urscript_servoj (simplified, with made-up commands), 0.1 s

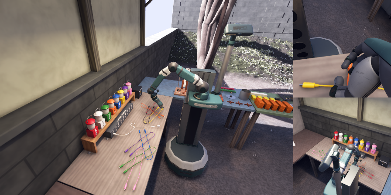R joints 94 54 96 62 -131, -1 -390 846, -45 12 -89, 65 72 -23, 10, tips 17 29 106, 17 65 108, 6 43 74. Torso joints 688. Base. Camera 1345 -283 1752, -85 -17 -51, -21 98 2
servoj([1.6367, 0.9480, 1.6693, 1.0825, -2.2840])
rq_move(229)
set_thumb([0.017, 0.029, 0.106])
set_index([0.017, 0.065, 0.108])
set_middle([0.006, 0.043, 0.074])
set_torso([0.688])
set_base([0.000, 0.000, 0.0000])

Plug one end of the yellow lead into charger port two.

servoj([1.6891, 1.0172, 1.5890, 1.1633, -2.5890])
rq_move(228)
set_thumb([0.018, 0.028, 0.107])
set_index([0.018, 0.065, 0.108])
set_middle([0.006, 0.044, 0.074])
